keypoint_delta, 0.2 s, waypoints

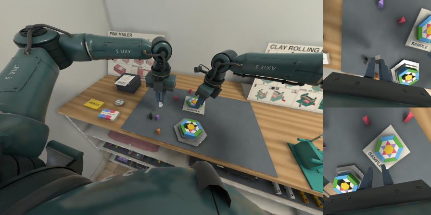R 180 346 375, -11 99 10, 71 1 70, 25. L -3 317 368, 0 100 1, 96 1 -29, 13. Base. Camera 418, 0 70 71, 100 0 0

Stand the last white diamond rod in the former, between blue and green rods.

R515501524492498520501498509 L523500479496500503504500494
